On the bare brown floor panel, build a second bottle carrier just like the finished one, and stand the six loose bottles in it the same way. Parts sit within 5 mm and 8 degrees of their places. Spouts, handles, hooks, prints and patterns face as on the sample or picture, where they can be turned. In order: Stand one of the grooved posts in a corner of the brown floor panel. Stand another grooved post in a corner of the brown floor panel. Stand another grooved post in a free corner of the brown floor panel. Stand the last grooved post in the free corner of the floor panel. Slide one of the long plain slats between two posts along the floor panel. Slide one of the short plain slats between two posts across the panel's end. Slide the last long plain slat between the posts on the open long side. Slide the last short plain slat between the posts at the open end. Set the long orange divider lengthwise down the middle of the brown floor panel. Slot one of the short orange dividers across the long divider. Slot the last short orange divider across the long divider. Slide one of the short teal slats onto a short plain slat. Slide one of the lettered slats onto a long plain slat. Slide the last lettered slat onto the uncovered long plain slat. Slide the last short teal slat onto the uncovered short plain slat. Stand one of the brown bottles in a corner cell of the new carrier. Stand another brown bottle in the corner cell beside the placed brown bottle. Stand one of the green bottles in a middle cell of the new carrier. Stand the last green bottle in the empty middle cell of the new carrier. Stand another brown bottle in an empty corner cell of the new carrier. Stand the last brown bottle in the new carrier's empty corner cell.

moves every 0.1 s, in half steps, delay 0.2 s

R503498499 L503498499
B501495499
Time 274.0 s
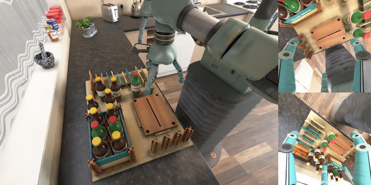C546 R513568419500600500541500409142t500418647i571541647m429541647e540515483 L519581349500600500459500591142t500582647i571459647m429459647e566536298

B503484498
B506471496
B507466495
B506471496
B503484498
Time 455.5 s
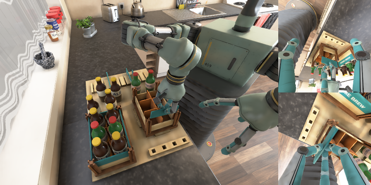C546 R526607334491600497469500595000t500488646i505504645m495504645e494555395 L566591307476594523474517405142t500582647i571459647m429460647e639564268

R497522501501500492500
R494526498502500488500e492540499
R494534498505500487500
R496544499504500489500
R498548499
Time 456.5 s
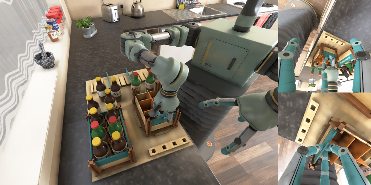C546 R526622334500600499469500595000t500489646i505504645m496504645e491567395 L566591307476594523474517405142t500582647i571459647m429460647e639564268

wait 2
Rt500521487i476485480m524485479
Rt500507496i491494494m509494494
Rt500499500i501500500m499500500
Rt500498500i502501500m499501500
Rt500497500i502501500m498501500
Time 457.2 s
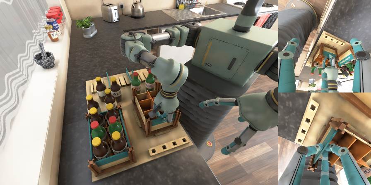C546 R526623334500600499469501595002t500488646i506505645m495505646e491568395 L566591307476594523474517405142t500582647i571459647m429460647e639564268

Rt500496500i503501500m497501500
Rt500490500i512506501m489505500
Rt500493500i515507502
Rt500497500
Ri505502501m496502501
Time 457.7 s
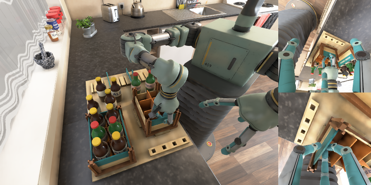C546 R526623334500600499469500595018t500479646i512508645m487508646e491569395 L566591307476594523474517405142t500582647i571459647m429460647e638564268

Ri500499500
hold
Rm499500500
R501486503
R500472504
R499446504
R495422509500502500500
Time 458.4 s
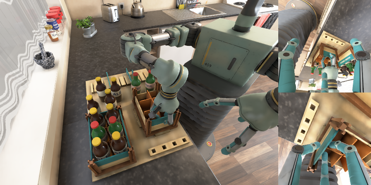C546 R526623334500600499469500595028t500478646i519511646m481511647e491569395 L566591307476594523474517405142t500582647i571459647m429460647e639564268

R482400523500510500500
R466392543498522499500
R445412564501534498500
R428440581501544498500
R417470592501548498500e464496598
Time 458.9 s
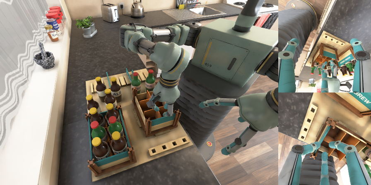C546 R523608336499600499473501596028t500478646i519511646m481511647e491558399 L566591307476594523474517405142t500582647i571459647m429460647e639564268

R414486595500550500500e464510604
R415496598500552500500
R416498596502552501500
R415498598502552501500
R416498596502552501500
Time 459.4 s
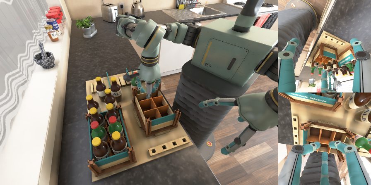C546 R507601353500600499505501600028t500478646i519511646m481511647e484556419 L566591307476594523474517405142t500582647i571459647m429460647e639564268

R416498596500552500500
R416498596500552500500
R414498595500552500500
R414498595502552501500
R414496595502552501500
